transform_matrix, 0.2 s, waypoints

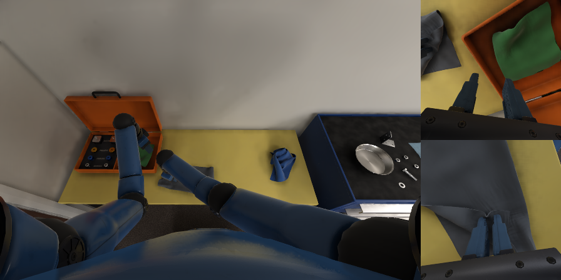R 424 185 16, 0 0 -100, -92 39 0, 12. L 537 318 133, 8 -7 -99, 64 77 0, 42. Base. Head 0 57. Camera 100 0 887, 54 0 -84, 0 -100 0
right matrix: -0.390 -0.921 0.000 0.424 -0.921 0.390 0.000 0.185 0.000 0.000 -1.000 0.016; gripper: 0.012
left matrix: -0.762 0.643 0.077 0.537 0.639 0.766 -0.067 0.318 -0.102 -0.001 -0.995 0.133; gripper: 0.042
base: 0.000 0.000 0.000
head: 0.000 1.001

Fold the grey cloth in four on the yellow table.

right matrix: -0.391 -0.921 0.002 0.423 -0.921 0.391 0.000 0.185 -0.001 -0.002 -1.000 0.015; gripper: 0.006
left matrix: -0.756 0.650 0.077 0.538 0.647 0.760 -0.062 0.318 -0.099 0.003 -0.995 0.132
